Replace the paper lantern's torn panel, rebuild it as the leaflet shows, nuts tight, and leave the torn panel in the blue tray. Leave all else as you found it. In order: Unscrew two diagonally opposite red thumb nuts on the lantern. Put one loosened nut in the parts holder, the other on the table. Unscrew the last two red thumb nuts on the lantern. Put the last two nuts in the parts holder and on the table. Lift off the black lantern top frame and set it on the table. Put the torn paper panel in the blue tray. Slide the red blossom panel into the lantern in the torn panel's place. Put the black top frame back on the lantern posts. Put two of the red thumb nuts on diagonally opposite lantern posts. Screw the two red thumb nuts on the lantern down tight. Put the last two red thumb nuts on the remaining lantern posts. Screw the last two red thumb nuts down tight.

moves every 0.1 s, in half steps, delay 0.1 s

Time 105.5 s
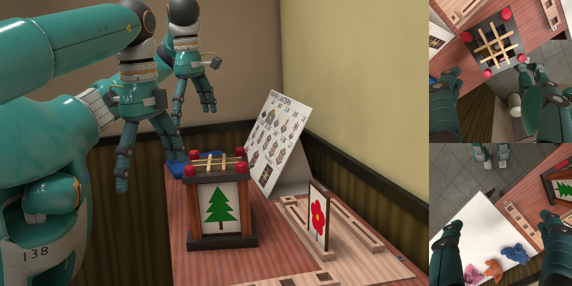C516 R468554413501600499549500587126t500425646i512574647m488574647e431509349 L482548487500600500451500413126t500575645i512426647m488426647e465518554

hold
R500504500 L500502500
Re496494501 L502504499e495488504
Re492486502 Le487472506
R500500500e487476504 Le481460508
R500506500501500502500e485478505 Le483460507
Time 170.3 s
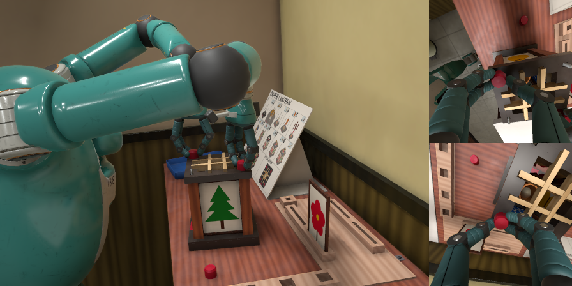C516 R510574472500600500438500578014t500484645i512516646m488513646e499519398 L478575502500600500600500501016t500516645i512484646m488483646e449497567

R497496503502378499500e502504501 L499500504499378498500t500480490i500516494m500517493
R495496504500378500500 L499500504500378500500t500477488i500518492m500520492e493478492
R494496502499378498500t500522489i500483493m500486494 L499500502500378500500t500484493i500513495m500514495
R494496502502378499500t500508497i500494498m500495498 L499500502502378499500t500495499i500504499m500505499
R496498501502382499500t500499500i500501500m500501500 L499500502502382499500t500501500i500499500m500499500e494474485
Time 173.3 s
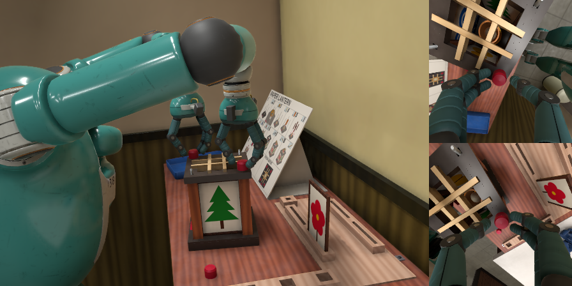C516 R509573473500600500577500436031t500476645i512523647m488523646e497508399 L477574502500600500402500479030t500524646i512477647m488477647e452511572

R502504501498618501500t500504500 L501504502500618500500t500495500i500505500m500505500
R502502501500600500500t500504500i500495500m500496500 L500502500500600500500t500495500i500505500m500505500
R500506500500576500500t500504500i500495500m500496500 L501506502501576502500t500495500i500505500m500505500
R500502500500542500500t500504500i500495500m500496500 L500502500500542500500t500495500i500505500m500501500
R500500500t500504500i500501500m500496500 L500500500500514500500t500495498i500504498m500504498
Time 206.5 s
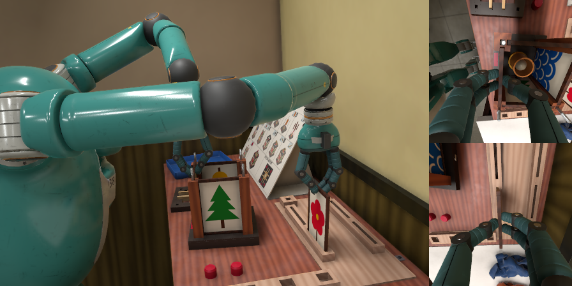C516 R550588459500600500599500515001t500490645i512508646m488507646e501530402 L478579488500600500600500500001t500509645i512491646m488492647e457496555

R500488500 L500412500e473458508
R498476501 L500408500e473458506
R500450500 L500404500e474462504
R500428500 L500402500e473462502
R496412501 L500402500e474462497
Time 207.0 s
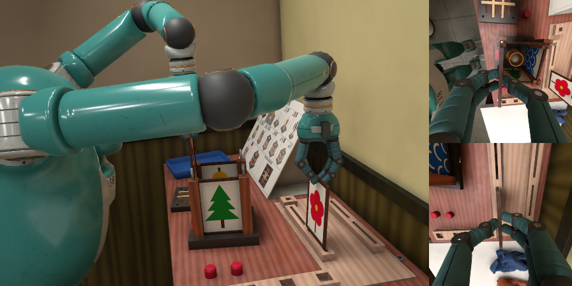C516 R550578459500600500599500515001t500490645i512508646m488507646e500524402 L478554488500600500600500500001t500509645i512491646m488492647e449486556

R489406505 L501404502e475464495
R470402513499502498500 L500406506
R450402521499504498500e489444497 L501412518499500498500
R424402531499506498500e488442495 L500432542501498496500
R404402541499506498500e485444500 L497454568502494493500
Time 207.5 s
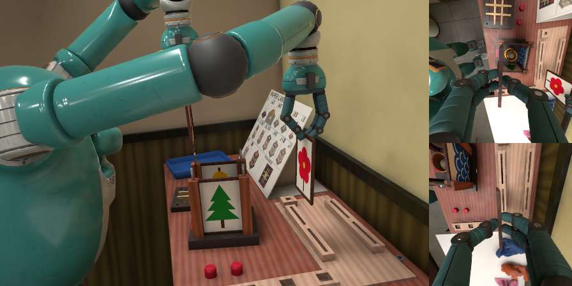C516 R539552463502600501599498513001t500490645i512508646m488507646e498510402 L478531493502600500600498501001t500509645i512491646m488492647e442478558

R396406543499506498500e485446506 L496478593504492493500
R392404545499506498500e474426512 L497490609503492491500
R392426545500508500500e476434518 L497500616503492491500
R392442545499508498500e479450521 L497498616505492488500
R392470543500506500500e487468525 L499502615505492488500
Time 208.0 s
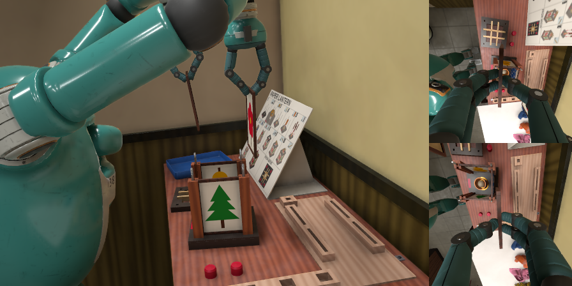C516 R510531475505600500600495507001t500490645i512508646m488507646e492495405 L478528521511599503599489508001t500509645i512491646m488492647e426481576

R392484543500506500500 L499500615503492489500
R398496543500508500500 L497500616503492489500
R404502541501506498500 L497500616503492489500
R422516532501504498500 L497512616503490489500e428530540
R444532521500504500500 L497526616503490489500
